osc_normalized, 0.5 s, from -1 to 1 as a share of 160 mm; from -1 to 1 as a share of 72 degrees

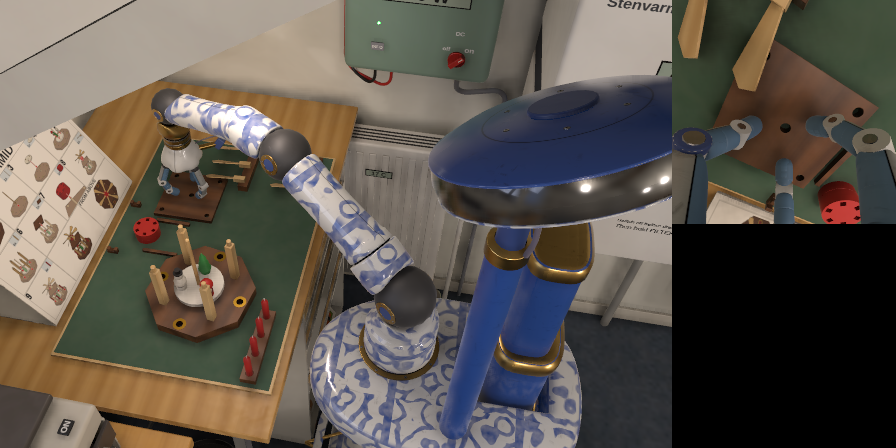R 601 -323 848, 0 -2 -100, -1 100 -2, 47, tips 0 -32 147, 27 16 147, -27 16 147. Base. Camera 52 721 2062, 12 -63 -77, -98 -19 0

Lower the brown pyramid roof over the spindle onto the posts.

[0.001, 0.001, -0.006, 0.000, 0.000, 0.000, 0.25, 0.000, -0.038, 0.006, 0.030, 0.017, 0.006, -0.036, 0.014, 0.006, 0.000, 0.000, 0.000]
